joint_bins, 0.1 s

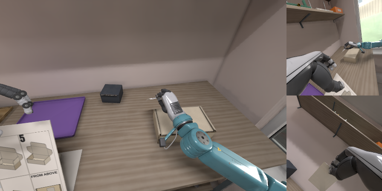R joints 28 35 -46 126 -43 -44 72, 543 -103 207, 85 23 -47, 45 12 88, 0, tips 15 41 123, 21 50 125, 4 49 125. L joints 64 101 -39 125 135 -57 -8, 362 282 323, -12 -44 -89, -81 57 -17, 50, tips 15 -14 124, 21 -80 125, 4 -79 126. Torso joints 278. Base. Head -4 40. Camera 165 -7 542, 76 -6 -64, -7 -100 0

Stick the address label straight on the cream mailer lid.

128 128 128 128 128 128 128 0 128 128 128 128 128 128 128 128 128 128 128 128 128 128 128 128 133 128 128 128 128 128 128 128 128 128 128 127 108 120 128 128
